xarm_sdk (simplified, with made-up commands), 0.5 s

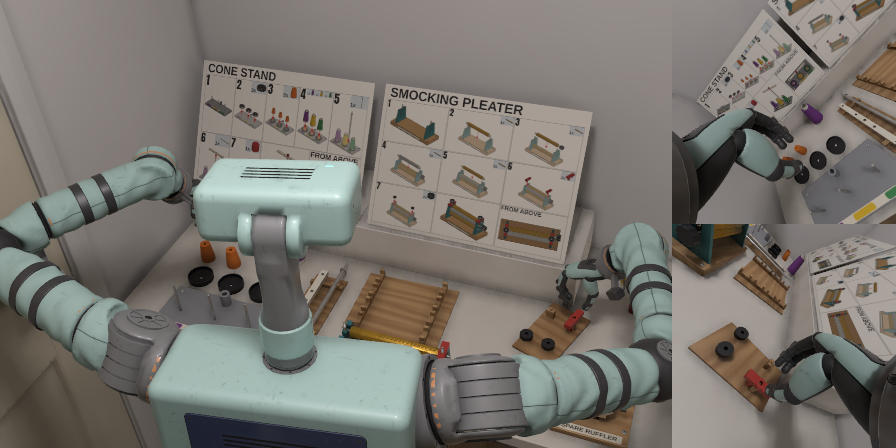R 552 -383 881, 0 0 -100, 50 87 0, 25, tips 12 21 105, 20 58 105, 6 58 105. L 490 310 1068, 0 0 -100, -98 17 0, 25, tips 13 -20 104, 20 -58 105, 6 -58 105. Base. Camera -598 -271 1998, 75 23 -63, 22 -97 -9
right.set_servo_cartesian([552.4, -383.0, 881.1, -179.8, 0.0, 150.2])
right.set_gripper_position(262)
right.move_thumb(12.4, 20.7, 104.7)
right.move_index(20.0, 58.3, 105.3)
right.move_middle(5.6, 58.1, 104.9)
left.set_servo_cartesian([490.1, 309.6, 1067.8, -179.9, 0.1, -99.9])
left.set_gripper_position(267)
left.move_thumb(12.8, -20.2, 104.5)
left.move_index(20.5, -57.8, 105.2)
left.move_middle(5.9, -58.4, 105.0)
base.move(0.0, 0.0, 0.0)

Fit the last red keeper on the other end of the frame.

right.set_servo_cartesian([551.8, -382.7, 842.1, -180.0, -0.4, 150.2])
right.set_gripper_position(267)
right.move_thumb(12.5, 20.5, 104.7)
right.move_index(19.9, 58.3, 105.3)
right.move_middle(5.5, 58.2, 104.9)
left.set_servo_cartesian([490.0, 309.5, 1067.9, -179.8, 0.1, -99.9])
left.set_gripper_position(264)
left.move_thumb(12.6, -20.0, 104.5)
left.move_index(20.0, -57.8, 105.3)
base.move(0.0, 0.1, 0.0)
